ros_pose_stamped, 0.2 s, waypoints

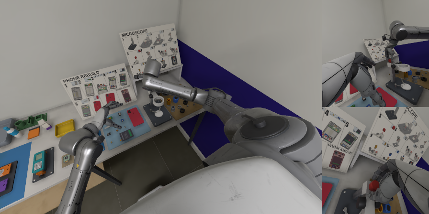R 698 -281 206, -1 -1 -100, 92 -39 0, 36, tips 14 25 134, 25 77 135, 7 77 135, -11 43 70. L 553 -30 222, 19 -66 -73, -80 33 -50, 104, tips 9 10 133, 25 -112 135, 7 -113 135, -11 -113 131. Base. Head -29 50. Camera 124 -37 741, 56 -31 -77, -49 -87 0
right_pose: {position: {x: 0.6980, y: -0.2815, z: 0.2057}, orientation: {x: 0.833, y: 0.554, z: -0.007, w: 0.002}}
right_gripper: {position: 0.0358}
right_thumb: {thumb_x: 0.0144, thumb_y: 0.0248, thumb_z: 0.1339}
right_index: {index_x: 0.0254, index_y: 0.0765, index_z: 0.1352}
right_middle: {middle_x: 0.0069, middle_y: 0.0770, middle_z: 0.1349}
right_ring: {ring_x: -0.0106, ring_y: 0.0434, ring_z: 0.0705}
left_pose: {position: {x: 0.5527, y: -0.0299, z: 0.2223}, orientation: {x: 0.453, y: -0.812, z: 0.357, w: 0.083}}
left_gripper: {position: 0.1037}
left_thumb: {thumb_x: 0.0088, thumb_y: 0.0099, thumb_z: 0.1331}
left_index: {index_x: 0.0249, index_y: -0.1125, index_z: 0.1348}
left_middle: {middle_x: 0.0065, middle_y: -0.1125, middle_z: 0.1353}
left_ring: {ring_x: -0.0114, ring_y: -0.1132, ring_z: 0.1313}
base: {forward: 0.0000, left: 0.0000, turn_left: 0.000}
head: {pan: -0.507, tilt: 0.873}

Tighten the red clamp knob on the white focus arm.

right_pose: {position: {x: 0.6961, y: -0.2833, z: 0.2068}, orientation: {x: 0.667, y: 0.745, z: -0.002, w: 0.001}}
right_gripper: {position: 0.0355}
right_thumb: {thumb_x: 0.0148, thumb_y: 0.0253, thumb_z: 0.1340}
right_index: {index_x: 0.0254, index_y: 0.0764, index_z: 0.1352}
right_middle: {middle_x: 0.0069, middle_y: 0.0768, middle_z: 0.1349}
right_ring: {ring_x: -0.0106, ring_y: 0.0435, ring_z: 0.0710}
left_pose: {position: {x: 0.5519, y: -0.0316, z: 0.2226}, orientation: {x: 0.453, y: -0.813, z: 0.357, w: 0.083}}
base: {forward: 0.0000, left: -0.0001, turn_left: 0.000}
head: {pan: -0.504, tilt: 0.873}
